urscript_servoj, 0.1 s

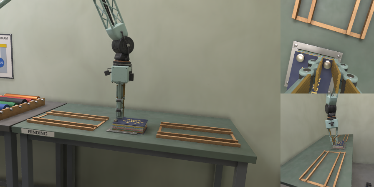R joints 37 40 111 0 29 -141, 608 -429 67, 0 0 -100, 97 26 0, 25. Torso joints 164. Base. Camera -426 -898 369, 93 33 -17, 34 -94 5
servoj([0.6378, 0.7065, 1.9356, -0.0024, 0.5035, -2.4695])
rq_move(219)
set_torso([0.164])
set_base([0.000, 0.000, 0.0000])

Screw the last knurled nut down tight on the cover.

servoj([0.6373, 0.7058, 1.9368, -0.0055, 0.5021, -2.8326])
set_base([0.000, 0.000, -0.0001])
